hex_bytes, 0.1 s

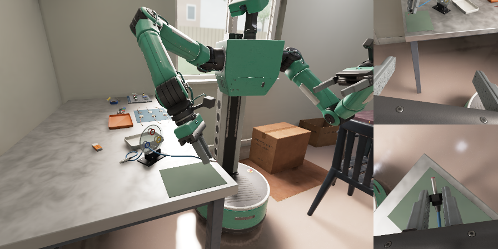R 60 267 456, 48 86 -17, -35 1 -94, 18. L 487 95 608, -88 47 -7, -4 9 100, 110. Camera 349, 0 34 94, 100 -1 0

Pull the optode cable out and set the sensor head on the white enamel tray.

8F381F7B47A8817863FFF800800800800800800000
